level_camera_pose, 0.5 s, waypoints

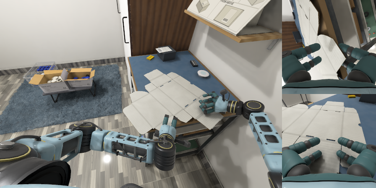R 333 516 431, -69 41 60, 65 0 76, 36, tips 19 -26 111, 19 26 110, -19 26 111, -19 -26 111. L 132 532 283, 27 60 76, -20 80 -56, 36, tips 19 26 111, 19 -26 110, -19 -26 110, -19 26 110. Base. Head 20 47. Camera 550, 0 73 68, 100 0 0
R583629358431541560565500576036t500500500i500500500m500500500r500500500 L533633321527560576480580444036t500500500i500500500m500500500r500500500 B500500500 E500500

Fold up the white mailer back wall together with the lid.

R583631358431541560565500576036i500501500m500503502r500496502 L535619325520578559469562428036t500501499
